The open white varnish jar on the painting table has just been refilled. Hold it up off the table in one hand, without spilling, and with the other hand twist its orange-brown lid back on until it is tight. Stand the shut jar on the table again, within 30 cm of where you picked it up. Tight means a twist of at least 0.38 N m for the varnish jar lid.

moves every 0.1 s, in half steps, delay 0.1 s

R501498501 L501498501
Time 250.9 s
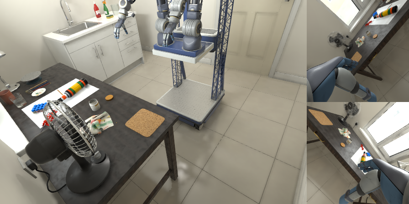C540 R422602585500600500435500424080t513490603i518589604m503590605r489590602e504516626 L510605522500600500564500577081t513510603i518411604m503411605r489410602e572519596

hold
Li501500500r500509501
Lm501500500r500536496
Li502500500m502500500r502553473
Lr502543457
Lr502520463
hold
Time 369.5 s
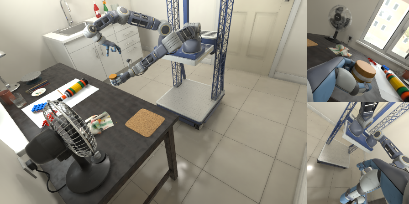C540 R404621548499600500597501524080t512493604i520586605m505586605r492534555e428570604 L402654502403521511512500599050t516490604i517427605m503427605r489428602e513600501

R476498554 L451508420500490500500
R485500535499500499500 L452512422500490500500
R492500517 L452520422500490500500
L454528426500492500500
L463534439500494500500
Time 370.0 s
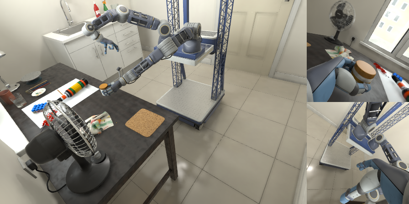C540 R400621556500600499597501524080t512493604i520586605m505586605r492534555e427570609 L388660480402521503503500600050t513490604i517427605m503427605r489428602e504610506

L472538453
R503498503 L483536471499498501500
L492530485
L496520496t501456484
L501512499
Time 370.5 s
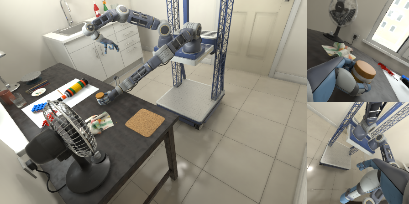C540 R400621556500600500597501524080t512493604i520586605m505586605r492534555e427570609 L384669472402521502502500600050t513490604i517427605m503427605r489427602e499621511

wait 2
L501500501
hold
Lt501465491i499519498m500511499r500505500
L501502501t500487499i500507500m500504500r500502500
Lt500501500i500499500m500499500r500499500
Lt500502500i500497500m500497500r500496500
L503502503t500504499i500495500m500495500r500494500
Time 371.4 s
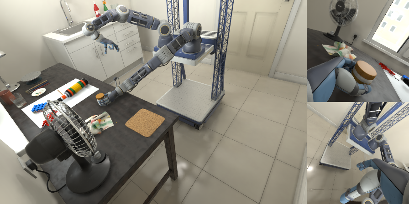C540 R400621556500600500597501524080t512493604i520586605m505586605r492534555e427570609 L384669472402520501501500600054t513493605i518426605m504426605r490426602e499622511

Lt500518498i500486499m500483500r500484500
L507496501t500520498i500488499m500486500
L516494501t500513499i500492499r500492499
L527492500t500503500m500499500r500499499e522492479
L543488501t500498501e534484469
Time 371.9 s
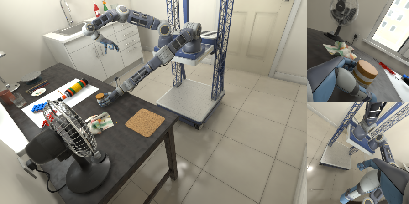C540 R400621556500600500597501524080t512493604i520586605m505586605r492534555e427570609 L386670472402521501501500600081t512512603i518412604m504411605r490411602e502621508

L557482500e548470462
L566470498e559458459
L571458499
L564452498
L550452499
